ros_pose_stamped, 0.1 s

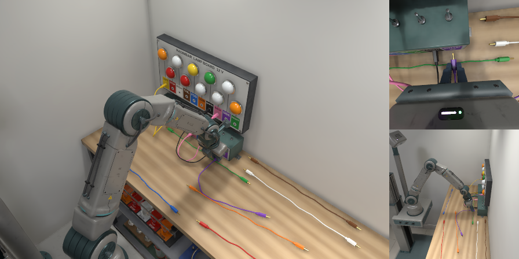R 626 19 42, 34 0 -94, 0 -100 0, 12. Base. Camera -47 -486 960, 54 50 -68, 69 -72 1
pose: {position: {x: 0.6257, y: 0.0185, z: 0.0420}, orientation: {x: -0.985, y: -0.002, z: -0.170, w: 0.000}}
gripper: {position: 0.0123}
base: {forward: 0.0000, left: 0.0000, turn_left: 0.000}

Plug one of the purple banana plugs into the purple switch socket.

pose: {position: {x: 0.6273, y: 0.0186, z: 0.0419}, orientation: {x: -0.985, y: -0.002, z: -0.170, w: 0.000}}
gripper: {position: 0.0003}
